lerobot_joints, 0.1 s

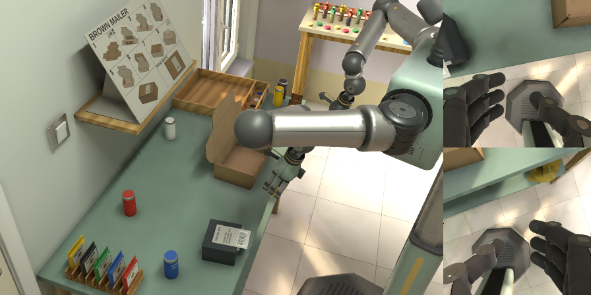R joints 97 45 -124 139 -65 -33 -91, 371 -202 974, 26 1 -97, 0 -100 -1, 31, tips 0 -25 145, 23 24 147, 0 24 147, -23 23 147. L joints 94 44 -121 139 -69 -34 -89, 369 201 973, 25 1 -97, 0 -100 -1, 30, tips 0 25 145, 23 -23 146, 0 -24 147, -23 -23 146. Torso joints 862. Base. Camera -66 1224 2023, 42 -65 -63, -82 -57 4
{"right_j1.pos": 97.0, "right_j2.pos": 44.8, "right_j3.pos": -124.3, "right_j4.pos": 139.3, "right_j5.pos": -65.1, "right_j6.pos": -33.4, "right_j7.pos": -91.3, "right_grip.pos": 25, "right_thumb_x.pos": 0.0, "right_thumb_y.pos": -24.8, "right_thumb_z.pos": 145.0, "right_index_x.pos": 23.0, "right_index_y.pos": 23.6, "right_index_z.pos": 146.7, "right_middle_x.pos": 0.0, "right_middle_y.pos": 24.0, "right_middle_z.pos": 146.6, "right_ring_x.pos": -23.0, "right_ring_y.pos": 23.5, "right_ring_z.pos": 146.7, "left_j1.pos": 94.2, "left_j2.pos": 44.3, "left_j3.pos": -121.2, "left_j4.pos": 139.2, "left_j5.pos": -69.0, "left_j6.pos": -33.7, "left_j7.pos": -89.4, "left_grip.pos": 24, "left_thumb_x.pos": 0.0, "left_thumb_y.pos": 24.6, "left_thumb_z.pos": 144.7, "left_index_x.pos": 23.0, "left_index_y.pos": -23.3, "left_index_z.pos": 146.4, "left_middle_x.pos": 0.0, "left_middle_y.pos": -23.6, "left_middle_z.pos": 146.5, "left_ring_x.pos": -23.0, "left_ring_y.pos": -23.4, "left_ring_z.pos": 146.3, "t1.pos": 862.4, "forward.pos": 0.0, "left.pos": 0.0, "turn_left.pos": 0.0}

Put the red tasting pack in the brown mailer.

{"right_j1.pos": 96.9, "right_j2.pos": 44.7, "right_j3.pos": -124.3, "right_j4.pos": 139.2, "right_j5.pos": -65.1, "right_j6.pos": -33.3, "right_j7.pos": -91.5, "right_grip.pos": 25, "right_thumb_x.pos": 0.0, "right_thumb_y.pos": -25.3, "right_thumb_z.pos": 144.5, "right_index_x.pos": 23.0, "right_index_y.pos": 23.4, "right_index_z.pos": 146.7, "right_middle_x.pos": 0.0, "right_middle_y.pos": 23.7, "right_middle_z.pos": 146.5, "right_ring_x.pos": -23.0, "right_ring_y.pos": 23.6, "right_ring_z.pos": 147.0, "left_j1.pos": 94.2, "left_j2.pos": 44.3, "left_j3.pos": -121.2, "left_j4.pos": 139.0, "left_j5.pos": -69.0, "left_j6.pos": -33.5, "left_j7.pos": -89.6, "left_grip.pos": 24, "left_thumb_x.pos": 0.0, "left_thumb_y.pos": 24.8, "left_thumb_z.pos": 144.7, "left_index_x.pos": 23.0, "left_index_y.pos": -23.9, "left_index_z.pos": 146.7, "left_middle_x.pos": 0.0, "left_middle_y.pos": -23.9, "left_middle_z.pos": 146.6, "left_ring_x.pos": -23.0, "left_ring_y.pos": -23.7, "left_ring_z.pos": 146.4, "t1.pos": 862.4, "forward.pos": -7.6, "left.pos": 57.4, "turn_left.pos": -6.1}
